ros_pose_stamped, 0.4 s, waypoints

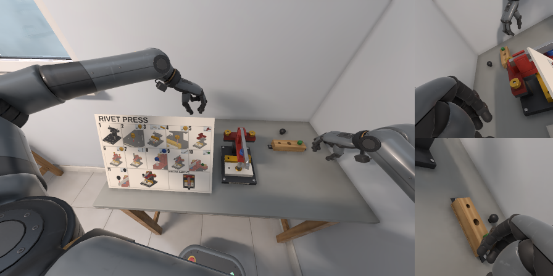R 589 -364 875, 9 -14 -99, 80 60 -1, 36, tips 17 21 124, 26 73 125, 6 73 125, -13 40 67. L 577 180 1004, 0 -6 -100, -53 85 -5, 19, tips 17 -29 123, 25 -65 124, 6 -65 125, -13 -40 66. Base. Head 14 46. Camera 128 19 1335, 67 17 -72, 24 -97 0
right_pose: {position: {x: 0.5888, y: -0.3643, z: 0.8753}, orientation: {x: 0.445, y: 0.892, z: -0.040, w: 0.072}}
right_gripper: {position: 0.0357}
right_thumb: {thumb_x: 0.0166, thumb_y: 0.0206, thumb_z: 0.1237}
right_index: {index_x: 0.0259, index_y: 0.0727, index_z: 0.1246}
right_middle: {middle_x: 0.0056, middle_y: 0.0729, middle_z: 0.1246}
right_ring: {ring_x: -0.0131, ring_y: 0.0403, ring_z: 0.0668}
left_pose: {position: {x: 0.5773, y: 0.1799, z: 1.0045}, orientation: {x: 0.277, y: -0.960, z: 0.028, w: 0.006}}
left_gripper: {position: 0.0194}
left_thumb: {thumb_x: 0.0167, thumb_y: -0.0292, thumb_z: 0.1230}
left_index: {index_x: 0.0252, index_y: -0.0653, index_z: 0.1243}
left_middle: {middle_x: 0.0056, middle_y: -0.0651, middle_z: 0.1246}
left_ring: {ring_x: -0.0131, ring_y: -0.0400, ring_z: 0.0664}
base: {forward: 0.0000, left: 0.0000, turn_left: 0.000}
head: {pan: 0.242, tilt: 0.805}

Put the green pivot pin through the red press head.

right_pose: {position: {x: 0.6840, y: -0.3195, z: 0.8508}, orientation: {x: 0.291, y: 0.949, z: -0.037, w: 0.115}}
right_gripper: {position: 0.0361}
right_thumb: {thumb_x: 0.0167, thumb_y: 0.0201, thumb_z: 0.1236}
right_index: {index_x: 0.0256, index_y: 0.0723, index_z: 0.1247}
right_middle: {middle_x: 0.0056, middle_y: 0.0724, middle_z: 0.1246}
right_ring: {ring_x: -0.0131, ring_y: 0.0402, ring_z: 0.0676}
left_pose: {position: {x: 0.5772, y: 0.1798, z: 1.0042}, orientation: {x: 0.277, y: -0.961, z: 0.028, w: 0.006}}
left_thumb: {thumb_x: 0.0170, thumb_y: -0.0297, thumb_z: 0.1231}
left_index: {index_x: 0.0251, index_y: -0.0654, index_z: 0.1243}
left_middle: {middle_x: 0.0056, middle_y: -0.0647, middle_z: 0.1247}
left_ring: {ring_x: -0.0132, ring_y: -0.0403, ring_z: 0.0661}
